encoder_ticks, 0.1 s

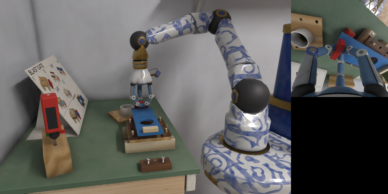R joints -69 -47 -92 111 -47 74 -82, 320 -297 936, 1 4 -100, 26 96 5, 10, tips 0 -20 145, 5 8 141, -5 8 142. Torso joints 462. Base. Camera 639 493 1248, -37 -87 -31, -92 40 -1
1264,1512,1003,3312,1516,2894,1113,10,0,-20,145,5,8,141,-5,8,142,462,0,0,2048

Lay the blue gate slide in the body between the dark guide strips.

1264,1511,997,3326,1506,2879,1120,12,0,6,130,-14,-8,124,17,-9,122,462,0,0,2048
